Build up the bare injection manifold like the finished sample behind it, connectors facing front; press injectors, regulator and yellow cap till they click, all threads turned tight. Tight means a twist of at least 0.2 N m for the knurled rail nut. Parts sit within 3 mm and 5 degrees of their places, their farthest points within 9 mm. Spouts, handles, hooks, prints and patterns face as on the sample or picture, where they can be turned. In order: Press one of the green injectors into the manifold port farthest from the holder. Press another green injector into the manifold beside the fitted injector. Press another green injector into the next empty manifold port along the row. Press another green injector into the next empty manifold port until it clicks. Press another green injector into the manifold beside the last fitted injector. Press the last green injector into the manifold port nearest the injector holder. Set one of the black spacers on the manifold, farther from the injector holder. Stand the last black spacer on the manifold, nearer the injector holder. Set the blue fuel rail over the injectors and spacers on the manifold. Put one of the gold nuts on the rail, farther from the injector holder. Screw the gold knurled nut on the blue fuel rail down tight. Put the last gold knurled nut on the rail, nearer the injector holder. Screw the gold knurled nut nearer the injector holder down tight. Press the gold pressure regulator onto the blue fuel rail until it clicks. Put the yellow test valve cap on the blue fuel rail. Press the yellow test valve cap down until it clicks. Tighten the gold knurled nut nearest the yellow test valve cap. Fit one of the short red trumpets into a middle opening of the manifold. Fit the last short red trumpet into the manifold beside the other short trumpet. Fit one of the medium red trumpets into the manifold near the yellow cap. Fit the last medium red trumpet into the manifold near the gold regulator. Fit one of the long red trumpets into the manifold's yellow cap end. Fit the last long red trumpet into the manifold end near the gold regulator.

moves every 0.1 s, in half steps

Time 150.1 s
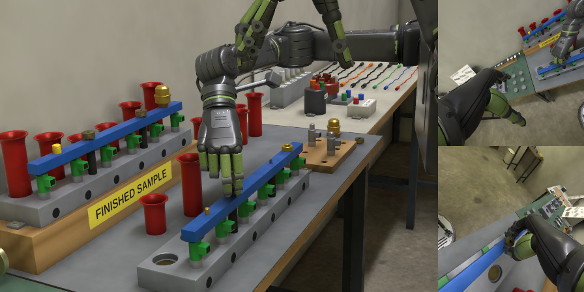C518 R503598492502600501495501400017t515529624i524561625m506562626r490540563l479539557e540549580 L523531427500600500597500476096t515512623i521394624m504394625r487393622l472396602e566541378

R501498504498580501500i498491497l501501498
R501498504500576500500t501515496i499494498m500489496r500500497l500500498
R502500506500576500500t501517495i499493498m500487495l500500498e504454494
R504502505503576501500t501519494i499491497m500486494r500501497l500500498e497500493
R504502505503586501500t501521492i498490496m500485493l500501498e488538481
